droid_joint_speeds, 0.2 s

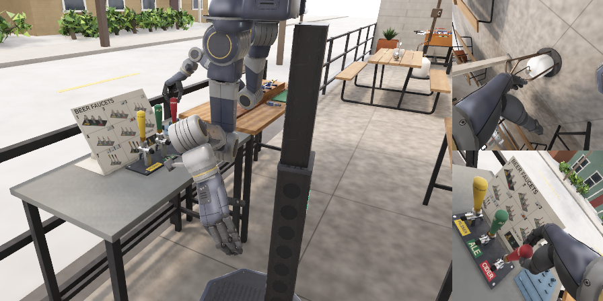R joints 57 25 -42 98 34 -83 -22, 496 -302 248, 0 1 -100, 96 27 0, 25, tips 15 27 124, 23 67 125, 6 67 125, -10 43 56, -22 41 51. L joints -4 3 95 114 -33 -99 -29, -29 462 214, -58 -43 -69, 5 -87 49, 96, tips 15 12 123, 21 -106 124, 4 -106 125, -13 -107 122, -28 -104 102. Torso joints 811. Base. Camera -182 1053 682, 27 -87 -42, -95 -30 3

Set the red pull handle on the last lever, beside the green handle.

[-0.33, -0.32, -0.16, 0.40, -1.62, 0.05, 2.15, 0.89, -0.001, -0.007, 0.002, 0.003, 0.005, 0.000, 0.000, 0.000, 0.000, 0.000, 0.000, 0.000, 0.000, 0.000, 0.000, 0.06, -0.07, -0.10, 0.01, 0.05, -0.05, 0.05, 0.00, 0.000, 0.000, 0.000, 0.000, 0.000, 0.000, 0.000, 0.000, 0.000, 0.000, 0.000, 0.000, 0.000, 0.000, 0.000, -0.005, 0.000, 0.000, 0.00]
